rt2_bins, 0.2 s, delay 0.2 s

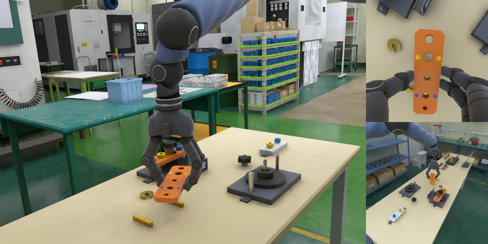R 899 -29 81, 0 0 -100, -98 19 0, 48, tips 0 -36 176, 15 35 178, -15 35 178. Base. Camera 833 729 417, 5 -97 -25, -100 -3 -6

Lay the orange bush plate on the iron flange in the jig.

0 105 117 134 128 128 199 200 128 128 128 128 128 128 128 128 128 128 128 128
